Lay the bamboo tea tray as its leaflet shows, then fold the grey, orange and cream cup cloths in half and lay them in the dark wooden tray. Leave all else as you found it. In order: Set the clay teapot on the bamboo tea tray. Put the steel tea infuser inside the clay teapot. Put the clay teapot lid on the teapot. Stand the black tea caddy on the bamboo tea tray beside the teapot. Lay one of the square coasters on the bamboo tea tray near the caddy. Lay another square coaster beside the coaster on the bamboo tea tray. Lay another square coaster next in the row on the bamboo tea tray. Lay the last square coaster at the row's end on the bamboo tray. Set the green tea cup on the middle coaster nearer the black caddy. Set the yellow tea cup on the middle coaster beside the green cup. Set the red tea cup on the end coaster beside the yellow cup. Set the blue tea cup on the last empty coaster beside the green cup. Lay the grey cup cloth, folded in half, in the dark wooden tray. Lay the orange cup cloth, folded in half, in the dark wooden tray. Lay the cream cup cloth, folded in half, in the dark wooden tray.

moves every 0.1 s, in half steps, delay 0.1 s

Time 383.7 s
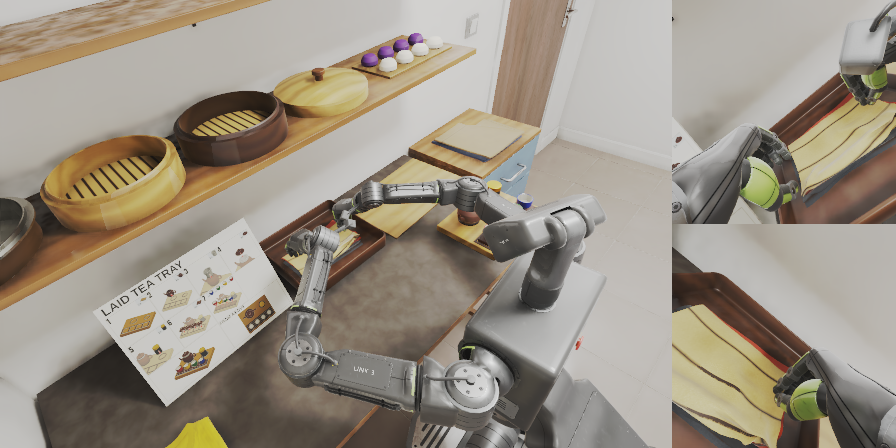C541 R481727495491599506428490569000t514542623i522551626m504550625r487551622l472553610e580689479 L454710451488598517560521423031t515476624i521430625m504430625r487430621l472428609e463683348

R514508487
R512506486m500499500
R512502486
R512500486
R511498488
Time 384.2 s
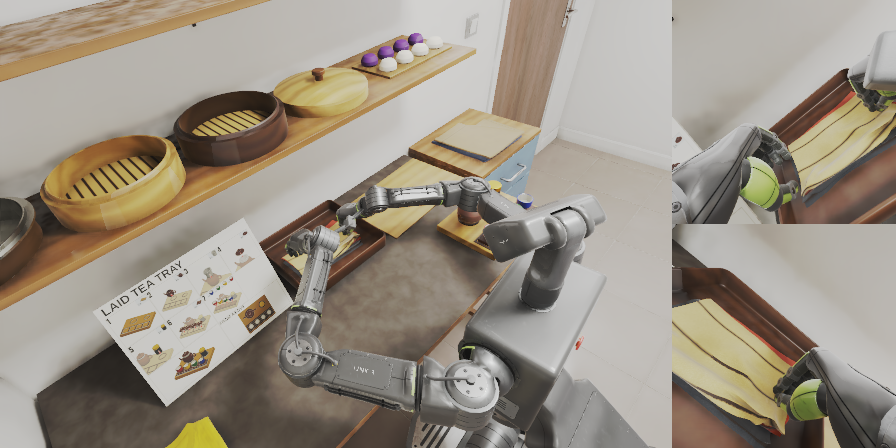C541 R484729492491599506428489569000t514542624i522551626m504550625r487551622l472553610e583690481 L454710451488598517560521423031t515476624i521430625m504430625r487430621l472428609e463683348

R511496488i499495498r500496500l500498500
R511496488t501508497i499491496m500498499l501496500
R510498490t502515494i498488495m500496498
R510498490t503516494i498488495
R511498488
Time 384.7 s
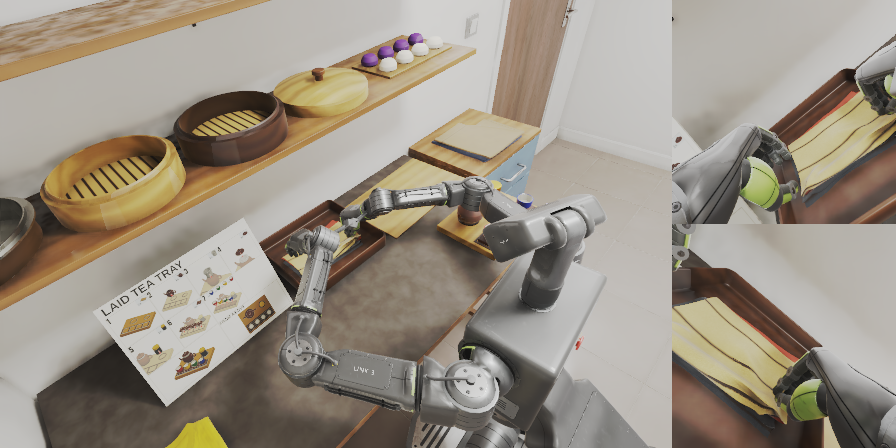C541 R486729489491599506428489569000t514543623i522549625m504549625r487547622l472550610e585691481 L454710451488598517560521423031t515476624i521430625m504430625r487430621l472428609e463683348

R510498487
R509498489
R510498490e503496502
R509498492e503494502
R507498492
